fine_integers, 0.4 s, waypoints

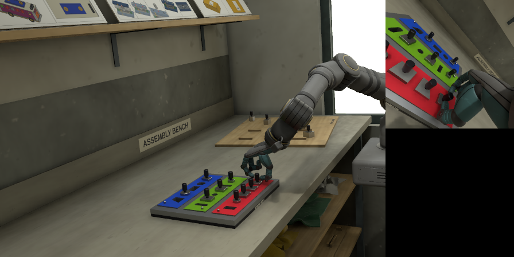R 349 492 35, 8 -3 -100, 98 -17 8, 11, tips 15 22 91, 15 53 92, 6 38 53. Base. Camera -131 1539 433, 52 -83 -21, -85 -51 -10
34873,49188,3476,23448,19794,633,1132,1460,2157,9125,1490,5306,9189,572,3793,5329,0,0,0

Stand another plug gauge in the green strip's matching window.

34826,49181,4059,23448,19795,631,1306,1463,2083,9089,1432,5663,9186,473,3710,6131,-1,-4,0
